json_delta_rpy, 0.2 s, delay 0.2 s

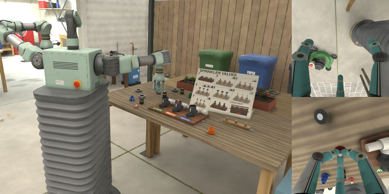R 587 -383 74, 0 0 -100, -97 -22 0, 7, tips 0 -12 146, 10 6 147, -10 5 147. L 334 386 313, 0 0 -100, 0 -100 0, 142, tips 0 82 147, 71 -41 147, -71 -41 147. Base. Camera -1198 -711 644, 92 22 -32, 24 -97 2

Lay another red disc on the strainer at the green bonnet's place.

{"right": {"position": {"x": -45.4, "y": -23.3, "z": 17.8}, "grip": 0.00}, "left": {"position": {"x": -0.2, "y": -0.5, "z": 0.2}}}
